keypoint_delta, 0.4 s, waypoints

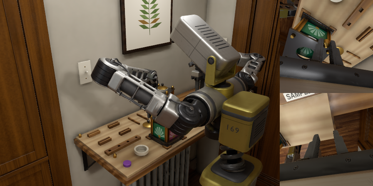R 328 519 1317, 0 100 0, 74 0 68, 33. L 45 544 1057, 6 99 12, -88 0 48, 15. Base. Camera 702, -1 37 93, 100 2 0

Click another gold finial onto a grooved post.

R500500500 L605482525523499494491499500 B500500500
